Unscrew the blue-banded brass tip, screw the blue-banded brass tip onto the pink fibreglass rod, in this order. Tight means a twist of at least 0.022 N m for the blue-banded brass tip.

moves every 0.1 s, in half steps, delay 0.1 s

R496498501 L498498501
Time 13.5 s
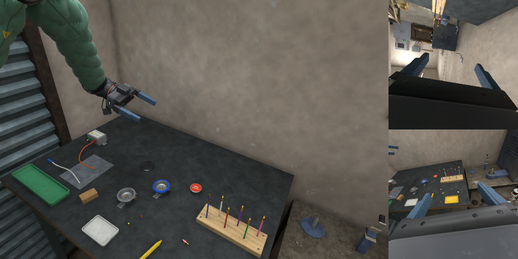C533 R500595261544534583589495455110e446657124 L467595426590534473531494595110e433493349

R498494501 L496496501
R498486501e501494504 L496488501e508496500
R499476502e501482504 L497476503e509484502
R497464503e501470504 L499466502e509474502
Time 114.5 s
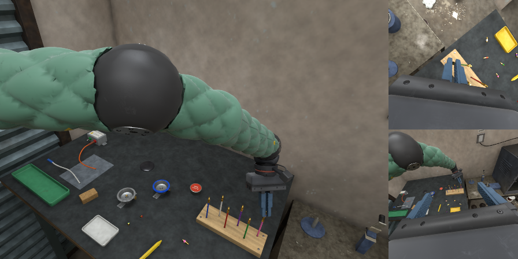C533 R501540261544534583589495454110e445601124 L567645360495586450400499508007e483531320

L496500501501624496500
L494500502499622496500
L494500502499624496500
L495500504497622497500
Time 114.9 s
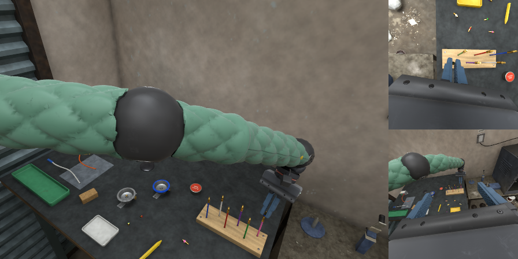C533 R500540261544534583589495454110e445601124 L566645360458587473444499583007e484546323

L495500504498620499500
L497500503499618498500
L497500503500604500500e493526454
L499500502498582501500
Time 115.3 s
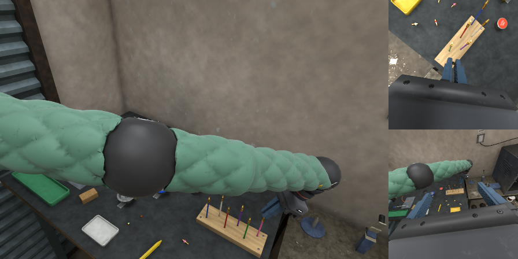C533 R500540260544534583589495455110e446601125 L566645361452587512522499598007e482549311

L497500503496556501510
L497500503498526501508
L499498502498508501500
hold
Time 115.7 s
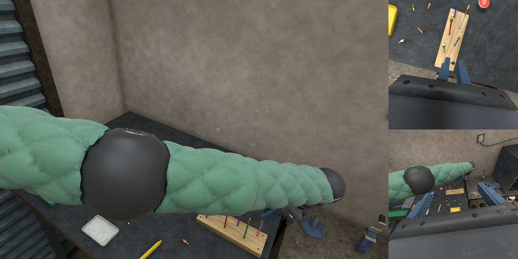C533 R501540261544534583589495455110e446601125 L567646361455587523545500589016e481549305

L494494500500482500500
L493496496500450500500
L494496500500420500500
L494498502498396501500
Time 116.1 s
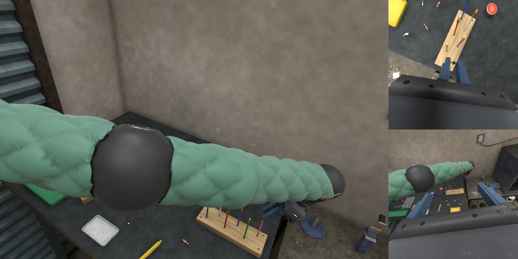C533 R500540260544534583589495454110e446601125 L567645360451587508515499599015e482550313

L494498502498382501500
L496496501498378501500e504494580
L499494496498376499500
L501492496499374498500
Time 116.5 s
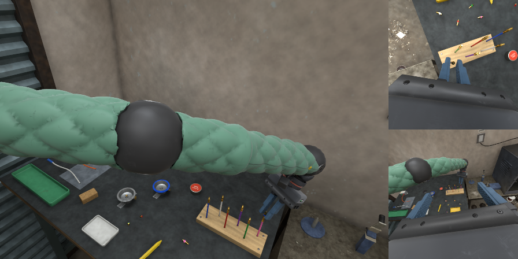C533 R501540261544534583589495455110e446601124 L567646360462587467434500576015e484544323

L499496496500376500500
L500496500498376501500e497454488
L501498502498378501500
L501498504500378500500e491450461
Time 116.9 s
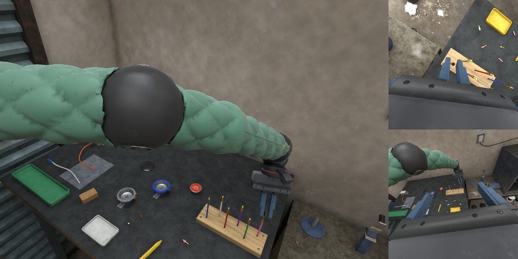C533 R500540261544534583589495455110e445601124 L567645359502586450400500497015e483530318

L501498504500380500500
L501496502500388500500
L499498502500400500500e487478446
L497496503500418500500e489474468
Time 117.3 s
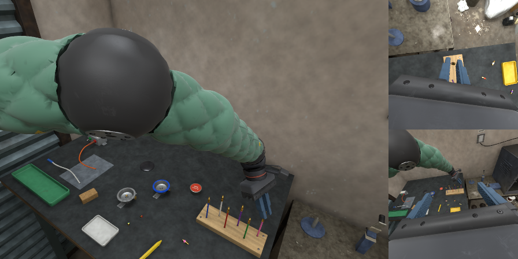C533 R500540261544534583589495455110e446601124 L568646360538586467434500425015e479518305

L497496505500446500485e493478491
L497498505502476499500
hold
hold
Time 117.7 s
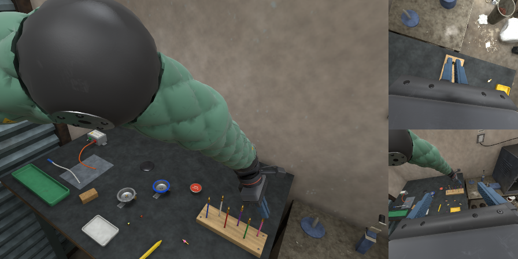C533 R500540261544534583589495454110e446601125 L568645360545586478455500411007e478513303

hold
hold
L498498501500518500500e509518524
L498500499500550500500
L498500499500582500500
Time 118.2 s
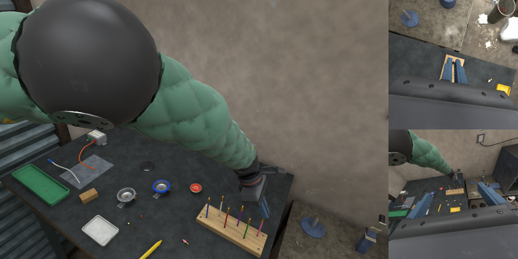C533 R500540261544534583589495455110e446602125 L568645360543586473447500415007e479514307

L498500499502604499500
L496500499501618498500
L496500499501622496500e520602555
L496500499501624496500
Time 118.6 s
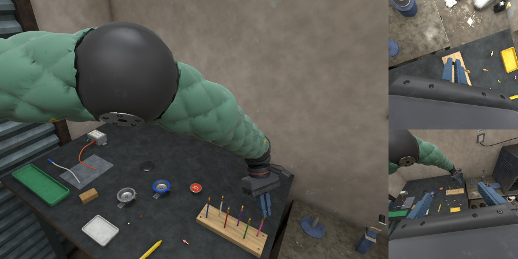C533 R501540261544534583589495454110e445601124 L567645360511586451403499476007e482526318

L496500499501622496500
L496500501499624498500
L494500502499624496500
L494500502499624496500
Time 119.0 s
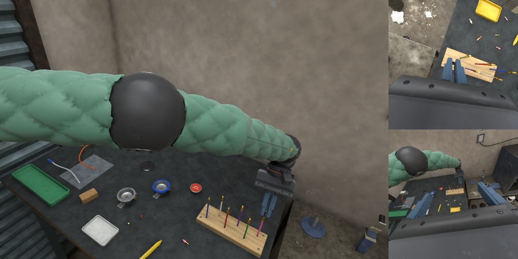C533 R501540261544534583589495454110e445601124 L567645360469586460420498559007e484542324

L494500502497624497500
L495500504498622499500
L497500503498618499500
L497500503498602499500e494526456
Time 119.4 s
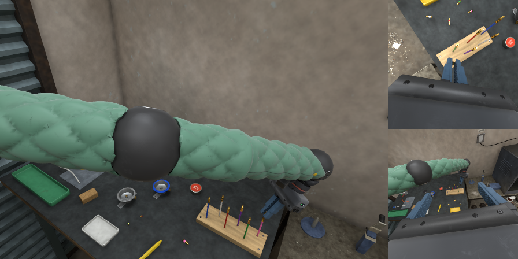C533 R500540261544534583589495455110e446601124 L566645360450587497494499600007e483550315

L497500503498584501500
L497500503498556501500
L497500503498526501500
hold
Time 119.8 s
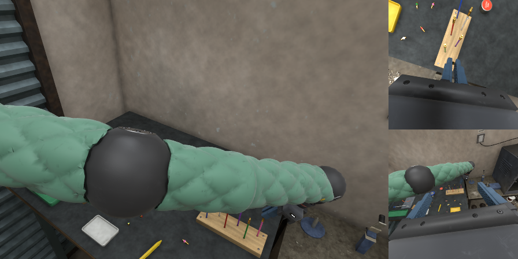C533 R500540261544534583589495455110e446601125 L566645361455587522544499590007e481549305

hold
hold
L496498501
hold
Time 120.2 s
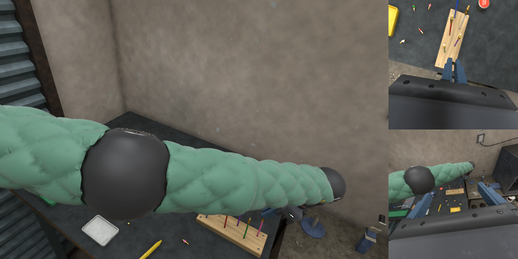C533 R500540261544534583589495454110e446601125 L566645361455587522545500589007e481549304

hold
hold
L494496502
hold
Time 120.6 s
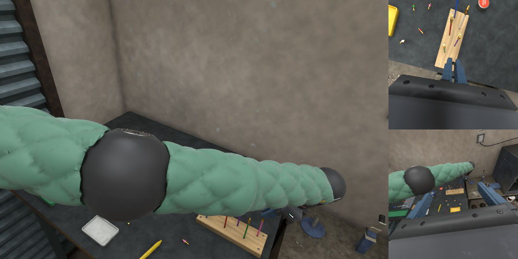C533 R501540261544534583589495454110e446601125 L566645361456587522545500589007e481548304

hold
hold
L494496502500500500510
L496496501500500500508
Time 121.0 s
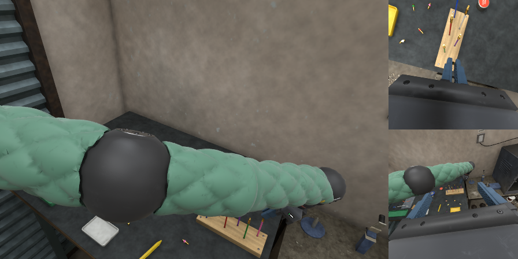C533 R501540261544534583589495454110e446601125 L566645361456587523545500589007e481548303

hold
hold
L496498501500492500500
L496500501500464500500
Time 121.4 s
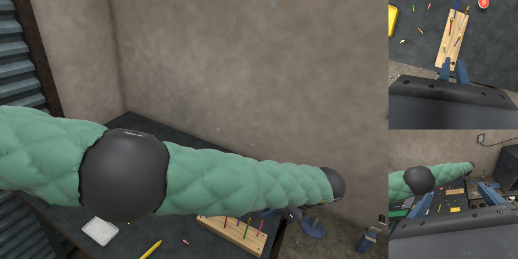C533 R500540261544534583589495455110e446601125 L566645361455587522543500590015e481548304

L496500501498432501500
L496500501498404501500
L496498499498388501500
L495496497498380501500
